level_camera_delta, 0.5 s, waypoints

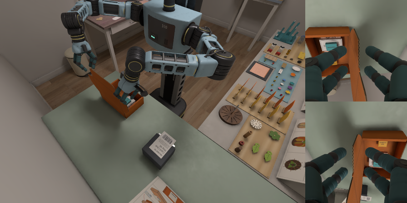R -351 520 611, 5 95 -29, 70 18 69, 28, tips 19 -22 131, 19 22 131, -19 21 131, -19 -22 131. L -121 519 402, -30 95 2, -62 -18 -76, 27, tips 19 22 131, 19 -22 131, -19 -22 131, -19 22 131. Base. Camera 752, 0 81 59, 100 0 0

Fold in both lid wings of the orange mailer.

R504559480500499500481t500510500i500492500m500490500r500510500 L484559501500499500483t500492500i500510500m500510500r500490500 B500500500
